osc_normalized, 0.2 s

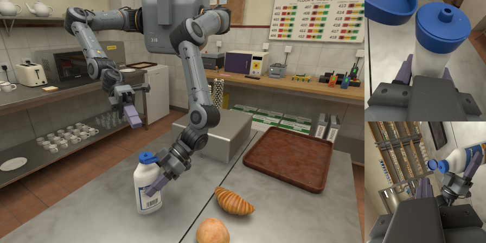R 636 177 282, 52 77 -38, -21 -31 -93, 0. L 675 221 99, 69 -47 -54, -56 -83 0, 49. Base. Camera 1073 511 537, -83 -36 -42, -40 92 0

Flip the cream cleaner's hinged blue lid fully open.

[-0.040, -0.060, 0.030, 0.000, 0.000, 0.000, 0.15, -0.008, 0.009, 0.116, -0.002, 0.001, 0.007, 0.15, 0.000, 0.000, 0.000]
